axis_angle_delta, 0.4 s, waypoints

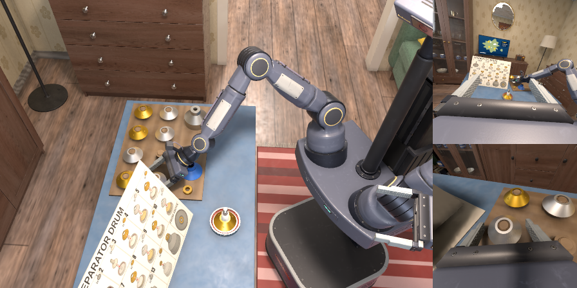R 695 -270 34, 81 -8 -58, -10 -99 0, 91. L 300 288 412, 77 -64 -7, -63 -77 8, 110. Base. Camera 816 534 1213, -25 -57 -78, -91 41 0

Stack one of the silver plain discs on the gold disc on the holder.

right position: 0.0 0.1 -0.4; rotation: 0.28 -0.31 0.91 0.1; gripper: 6.4
left position: 0.0 0.0 0.0; rotation: 0.01 -1.00 0.01 0.1
